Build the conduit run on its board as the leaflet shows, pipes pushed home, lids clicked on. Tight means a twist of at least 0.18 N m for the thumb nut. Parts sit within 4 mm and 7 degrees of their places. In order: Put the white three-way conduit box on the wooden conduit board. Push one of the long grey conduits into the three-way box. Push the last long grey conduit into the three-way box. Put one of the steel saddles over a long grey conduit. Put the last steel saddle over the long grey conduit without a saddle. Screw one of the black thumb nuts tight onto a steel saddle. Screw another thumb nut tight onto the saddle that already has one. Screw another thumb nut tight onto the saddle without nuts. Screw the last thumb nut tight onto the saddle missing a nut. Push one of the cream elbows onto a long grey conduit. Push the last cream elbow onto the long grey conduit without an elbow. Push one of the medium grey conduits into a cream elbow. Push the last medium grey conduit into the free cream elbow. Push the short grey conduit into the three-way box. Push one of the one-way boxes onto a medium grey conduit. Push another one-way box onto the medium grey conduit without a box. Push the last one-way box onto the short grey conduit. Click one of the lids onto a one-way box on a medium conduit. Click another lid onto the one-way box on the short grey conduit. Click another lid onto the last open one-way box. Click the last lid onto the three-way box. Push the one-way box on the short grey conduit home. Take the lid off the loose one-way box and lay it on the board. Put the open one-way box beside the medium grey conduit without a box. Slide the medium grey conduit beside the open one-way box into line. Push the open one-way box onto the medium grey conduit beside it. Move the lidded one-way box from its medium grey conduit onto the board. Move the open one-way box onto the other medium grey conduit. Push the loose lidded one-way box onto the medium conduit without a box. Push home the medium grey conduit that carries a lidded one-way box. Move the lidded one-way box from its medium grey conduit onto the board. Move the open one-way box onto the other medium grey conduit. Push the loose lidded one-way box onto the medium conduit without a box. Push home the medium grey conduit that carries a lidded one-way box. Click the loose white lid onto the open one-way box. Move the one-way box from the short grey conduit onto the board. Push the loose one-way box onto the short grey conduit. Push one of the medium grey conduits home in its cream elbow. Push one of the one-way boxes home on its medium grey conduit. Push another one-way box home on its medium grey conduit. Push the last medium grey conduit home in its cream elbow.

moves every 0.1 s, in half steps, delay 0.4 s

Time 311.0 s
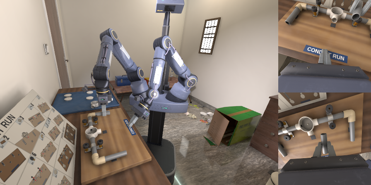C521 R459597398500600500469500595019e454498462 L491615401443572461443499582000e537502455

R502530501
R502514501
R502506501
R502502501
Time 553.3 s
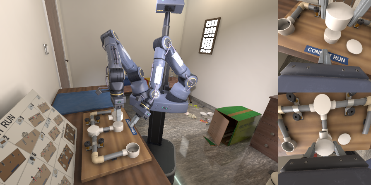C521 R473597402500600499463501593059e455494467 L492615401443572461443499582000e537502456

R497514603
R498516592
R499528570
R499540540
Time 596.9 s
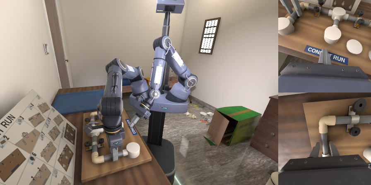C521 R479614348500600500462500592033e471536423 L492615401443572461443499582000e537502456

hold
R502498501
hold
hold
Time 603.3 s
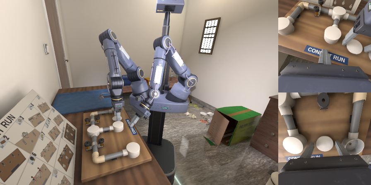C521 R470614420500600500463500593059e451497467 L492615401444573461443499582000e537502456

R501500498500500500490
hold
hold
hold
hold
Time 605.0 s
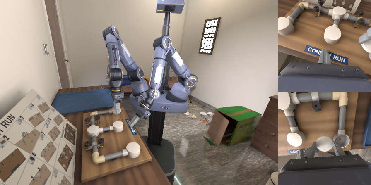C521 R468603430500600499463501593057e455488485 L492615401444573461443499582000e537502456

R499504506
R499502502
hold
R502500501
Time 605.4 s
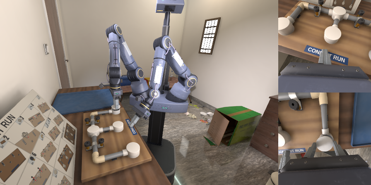C521 R465605442500600500463501593057e457486491 L492615401444573461443499582000e537502456

hold
hold
hold
R501508498
R501516498
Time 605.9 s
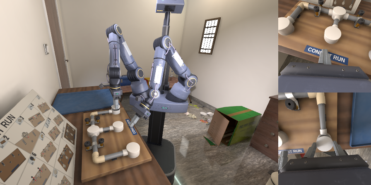C521 R465605442500600500463500593057e457486491 L492615401444573461443499582000e537502456

R503518499
R503514499
R502516501
R502514501
R503516504
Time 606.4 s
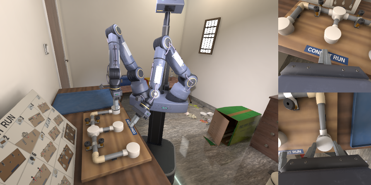C521 R465608442500600500463500593057e456487489 L492615401444573461443499582000e537502456

R503518504
hold
hold
R502510501500500500500
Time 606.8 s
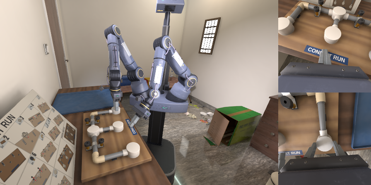C521 R465609442500600499463500593057e455488487 L492615401444573461443499582000e537502456

R502504501
R504502502
R505500503
R505498503
hold
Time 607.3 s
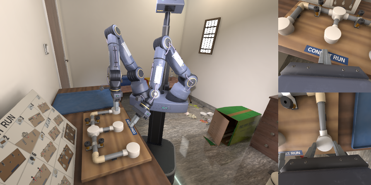C521 R465609442499600499463500593057e455488488 L492615401444573461443499582000e537502456

hold
R500500500
R496500498
hold
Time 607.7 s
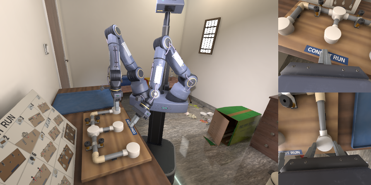C521 R465609443500600499463501593057e456487488 L492615401444573461443499582000e538502456

R498498499
hold
hold
R501500498
hold
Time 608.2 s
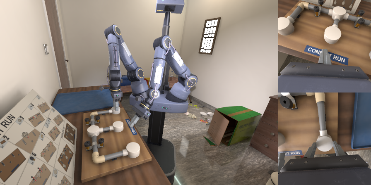C521 R464609443500600499463501593057e455487488 L492615401444573461443499582000e537502456

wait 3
R500500500
R498500499
hold
R503500499 L503500499500500500500
hold
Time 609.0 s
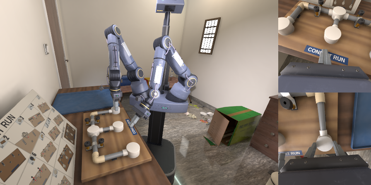C521 R464609443500600499463501593057e455487488 L492615401444573461443499582000e537502456

R503498499
hold
hold
hold
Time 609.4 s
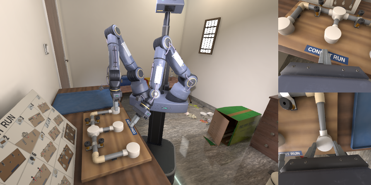C521 R464609442500600500463500593057e455487488 L492615401443572461443499582000e538502456

R502500501499500502511
hold
hold
hold
hold
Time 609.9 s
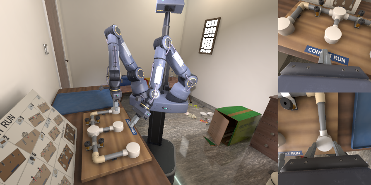C521 R464609442500600499463500593057e455487488 L492615401444573461443499582000e538502456

hold
R502498501500500500505
R505478496 L504504502
R507454488 L505508503
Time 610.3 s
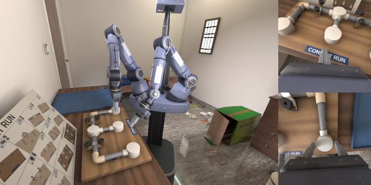C521 R464609442499600499463500593068e455487488 L493615401444573461443499582000e538501456

R513450459 L509512505
R523458428502502501500 L511518506
R527472408 L512522507
R530478398 L516526509
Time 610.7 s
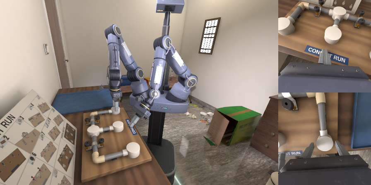C521 R464604441499600499463501593073e457486491 L493615401443573461443499582000e537502456

R531480396 L519530508
R531480396500502500500 L519532508
R530486403
R526494414 L516534509
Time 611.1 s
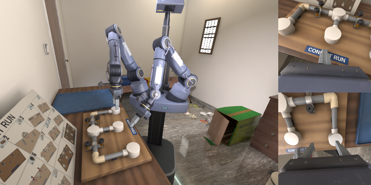C521 R468598425499600500464499593073e455489481 L493615401442571460443499582000e536503457

R516518441
R508544468
R502548488
R502536496
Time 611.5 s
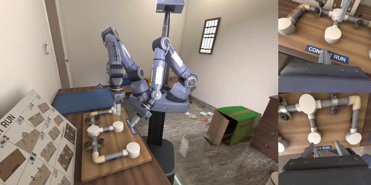C521 R474594403499600501465499594073e455495464 L494614401441570460443499582000e536503457

R502518501
R502508501
hold
R500500500
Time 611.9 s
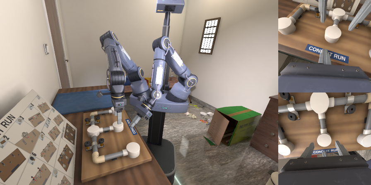C521 R475602396499600501465499594073e455500457 L494615401441570460443499582000e536503457

R500500500
hold
hold
R500518500500502500500
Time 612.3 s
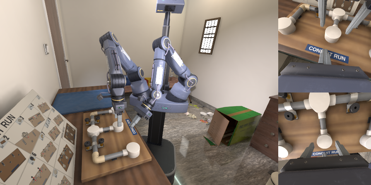C521 R476605397499600500465499594073e455501456 L494615401441570460443499582000e536503457

R500538500498506499500
R500542500
R502536501
R500526500
R500516500
R501506498
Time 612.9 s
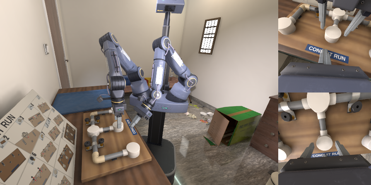C521 R475610397500600500468500595073e454503454 L494615401441570460443499582000e536503457

R503502499
hold
R502500501
R502500501500500500460
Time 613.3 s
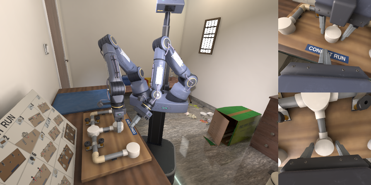C521 R475615396500600500468500595073e454505452 L494615401441570460443499582000e536503457

R500500500500500500460
R500500500500500500460
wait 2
R502498501502500501460
R502498501502500501490
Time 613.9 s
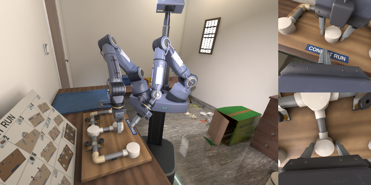C521 R475615396500600499468500595073e454505451 L494615401441570460443499582000e536503457

R501500498500500500490
R500500500500500500490
hold
hold
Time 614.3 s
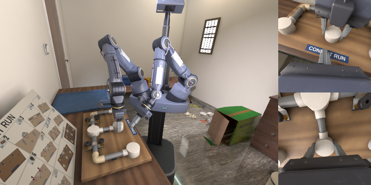C521 R475615396499600500468500595059e454505451 L494615401441570460443499582000e536503457

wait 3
R504498500
hold
R504500502
R502500501
hold
hold
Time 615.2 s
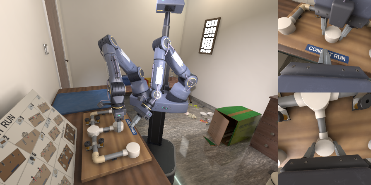C521 R476615397499600500468499595059e454505451 L494615401441570460443499582000e536503457

R512498504
R522498510
R522498510
R515500506
R510500503
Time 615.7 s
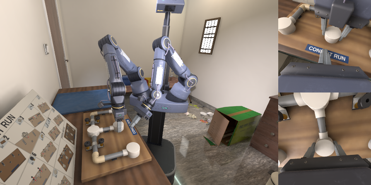C521 R476615397499600500468500595059e455505451 L494615401441570460443499582000e536503457

hold
hold
R502496501
R504478497
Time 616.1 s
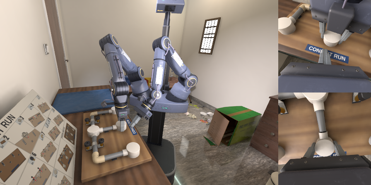C521 R480615398499600500468500595059e456504451 L494615401441570460443499582000e536503457

R505462491
R505466471
R504482450
R503494427500500500500
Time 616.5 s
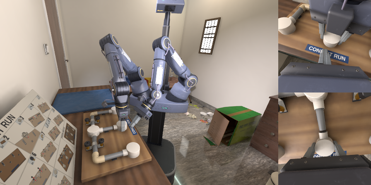C521 R480614399499600500468499595059e456503452 L494615401441570460443499582000e536503457

R504500409
R504508413
R502516433
R501522457
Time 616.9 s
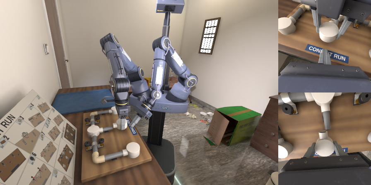C521 R481608391499600500468499595059e458506448 L494615401441570460443499582000e536503457

R503526479
R502520492
R501512498
R500506500
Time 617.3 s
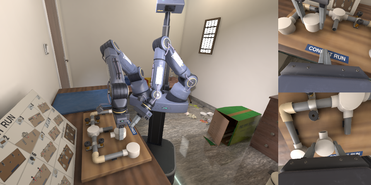C521 R481612373500600501468499595059e460515438 L494615401441570460443499582000e536503457

hold
hold
hold
R502500501500500500510
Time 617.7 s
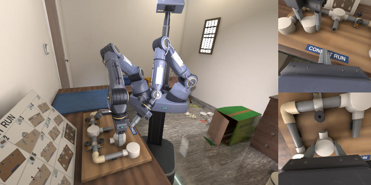C521 R481615372499600500467500595059e461517436 L494615401441570460443499582000e536503457

R502500501500500500508
hold
hold
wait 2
R500484500
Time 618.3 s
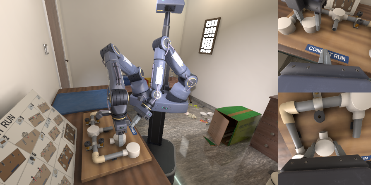C521 R481615372499600500468500595066e461517436 L494615401441570460443499582000e536503457

R500456500
R498436512500500500506
R493432530
R486446556
R479468580500498500500
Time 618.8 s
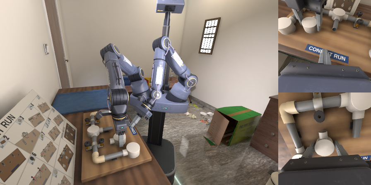C521 R481613372499600500468500595067e461515437 L494615401441570460443499582000e536503457

R474482598
R471486603500498500500
R472488601
R473488604503498499500
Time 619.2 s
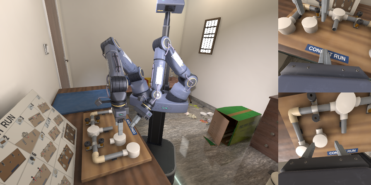C521 R478599383499600500467500594073e458504449 L494615401441570460443499582000e536503457

R473488604503498499500
R474488602500498500500
R472488601500498500500
R472488601503498499500
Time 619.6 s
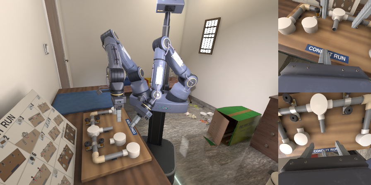C521 R473597406499600499466500594073e455494468 L494615401441570460443499582000e536503457

R474492595503498499500
R478500582
R486520559500498500500
R492544532
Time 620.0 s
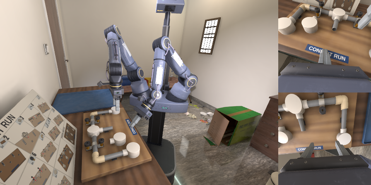C521 R468594426500600499465501593073e458486488 L494615401441570460443499582000e536503457

R496550512
R501538503
R501520498
R501510498
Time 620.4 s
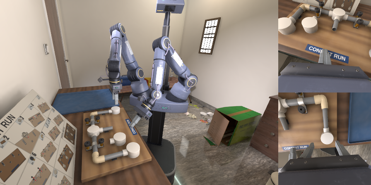C521 R464597442500600499463501593073e461484496 L494615401441570460443499582000e536503457

hold
hold
hold
hold
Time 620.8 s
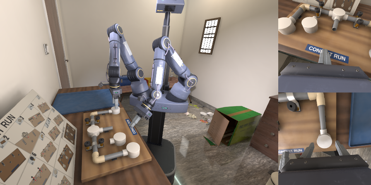C521 R464604442500600499463501593073e458485492 L494615401441570460443499582000e536503457

R503520499500498500500
R504540500502496501500
R503544499
R501536498
R500526500
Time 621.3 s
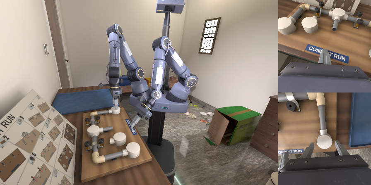C521 R464606442500600499463501593073e457486490 L494615401441570460443499582000e536503457

R502514501
R503506499
R501502498
hold
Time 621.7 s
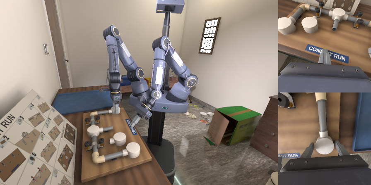C521 R464614442500600500462500592073e453490483 L494615401441570460443499582000e536503457

hold
R502500501500500500460
R503500499500500500460
R501500498500500500460
R501500498500500500460
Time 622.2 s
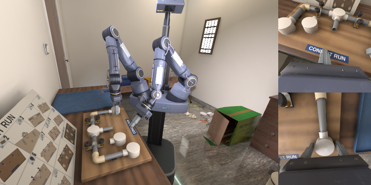C521 R464615442500600500462500592073e453490482 L494615401441570460443499582000e536503457

R500500500500500500490
R500500500500500500490
R500500500500500500490
hold
hold
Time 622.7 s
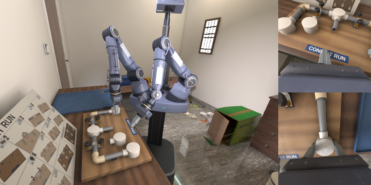C521 R464615442500600500462500592059e453490482 L494615401441570460443499582000e536503457

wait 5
R501500498
hold
hold
R513500505
R527500510
R527500510
R517500507
R510500503
R506500501
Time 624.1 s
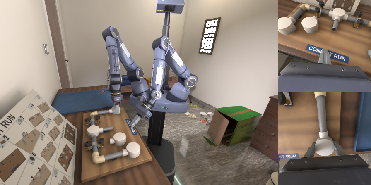C521 R467615443500600500462500592059e453490482 L494615401441570460443499582000e536503457

hold
R503496499
R504478493
R505462482
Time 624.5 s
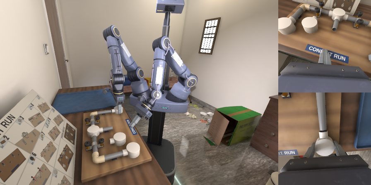C521 R469615444500600500462500592059e454489481 L494615401441570460443499582000e536503457

R508470464
R512484440
R516494420e483524448
R519498406
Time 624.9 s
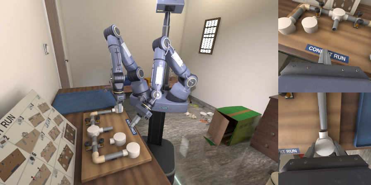C521 R469611443500600500462500592059e456488485 L494615401441570460443499582000e536503457

R520500400
R523500403
R524500413
R527500426500502500500
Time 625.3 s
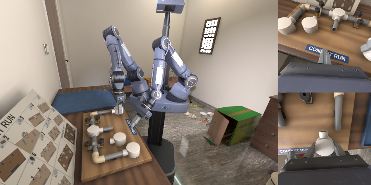C521 R472609427500600500462499592059e453492475 L494615401441570460443499582000e536503457

R527502437
R525502450497502501500
R519500465
R511500479
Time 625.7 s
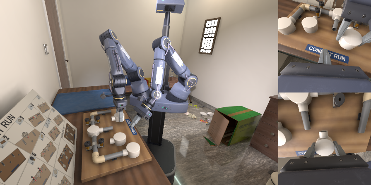C521 R477609406500600501462499593059e453499461 L494615401441570460443499582000e536503457

R506500489
hold
hold
hold
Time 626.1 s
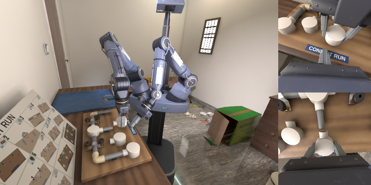C521 R481609399500600500463500593059e455502454 L494615401441570460443499582000e536503457

R501518498
R499536497501502498500
R493530496
R488512493500500500500
R488504493
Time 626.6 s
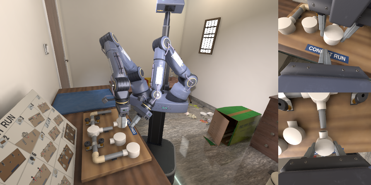C521 R481609399500600499463500593059e455502453 L494615401441570460443499582000e536503457

R487502495
R488500496
R490500497
R495500497
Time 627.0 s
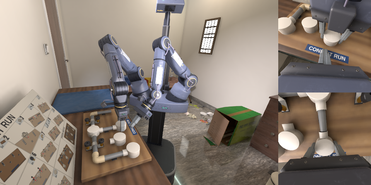C521 R479615398500600500463500593059e454505451 L494615401441570460443499582000e536503457

hold
hold
R513500505
R525500509
